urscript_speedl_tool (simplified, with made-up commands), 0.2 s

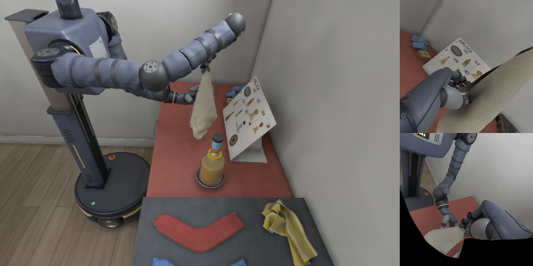R 55 394 803, 0 100 0, -61 0 79, 0, tips 16 55 121, 25 49 125, 5 36 119, -10 43 56, -22 42 51. L 64 596 822, 75 17 -64, -65 1 -76, 25, tips 17 -40 124, 21 -80 126, 4 -80 126, -12 -81 122, -27 -83 109. Base. Camera 1572, 6 69 72, 100 -8 0

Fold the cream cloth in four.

right: speedl(in_tool([0.000, 0.000, 0.000, 0.00, 0.00, 0.00]), a=5)
right: rq_move(255)
right: set_thumb([0.000, 0.000, 0.000])
right: set_index([0.000, 0.000, 0.000])
right: set_middle([0.000, 0.000, 0.000])
right: set_ring([0.000, 0.000, 0.000])
right: set_little([0.000, 0.000, 0.000])
left: speedl(in_tool([0.002, 0.028, 0.018, 0.00, 0.00, 0.00]), a=5)
left: rq_move(187)
left: set_thumb([0.000, 0.000, 0.000])
left: set_index([0.000, 0.000, 0.000])
left: set_middle([0.000, 0.000, 0.000])
left: set_ring([0.000, 0.000, 0.000])
left: set_little([0.000, 0.000, 0.000])
set_base([0.000, 0.000, 0.00])
